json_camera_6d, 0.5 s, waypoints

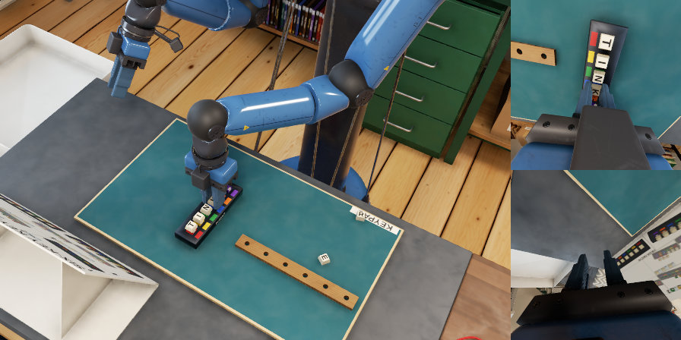R -295 -177 1244, -40 81 43, 38 57 -73, 30. L -87 60 1211, -1 67 74, -85 -40 35, 17. Base. Camera 1015, 6 -65 -76
{"right": {"position": [-0.295, -0.177, 1.244], "rotation": [0.838, 0.125, 0.532, 0.375, 0.575, -0.727], "gripper": 0.030}, "left": {"position": [-0.087, 0.060, 1.211], "rotation": [-0.530, 0.627, -0.571, -0.848, -0.396, 0.352], "gripper": 0.017}, "base": [0.000, 0.000, 0.000]}

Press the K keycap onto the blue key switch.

{"right": {"position": [-0.294, -0.177, 1.244], "rotation": [0.835, 0.121, 0.537, 0.381, 0.577, -0.723], "gripper": 0.030}, "left": {"position": [-0.087, 0.058, 1.208], "rotation": [-0.529, 0.621, -0.578, -0.849, -0.391, 0.356], "gripper": 0.000}, "base": [0.000, 0.000, -0.001]}
